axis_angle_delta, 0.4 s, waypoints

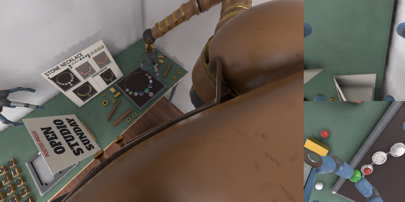R 573 -400 72, 1 -1 -100, 10 99 0, 14, tips 0 -16 162, 115 0 177, 0 17 162, -118 0 176. L 737 417 168, 2 -20 -98, 68 72 -13, 190, tips 0 105 179, 105 0 179, 0 -105 179, -105 0 179. Base. Camera 84 -36 810, 31 -25 -92, -61 -79 0

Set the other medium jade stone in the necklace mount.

right position: -4.0 3.6 -1.6; rotation: 0.45 0.67 0.59 0.8; gripper: 0.1; thumb: 0.0 0.7 -0.5; index: 0.1 0.0 0.0; middle: 0.0 -1.2 -0.8; ring: 0.1 0.0 0.1
left position: 0.0 0.0 0.0; gripper: 19.0; thumb: 0.0 0.0 0.0; index: 0.0 0.0 0.1; middle: 0.0 0.0 0.1; ring: 0.0 0.0 0.1
base: 0.0 0.0 0.0
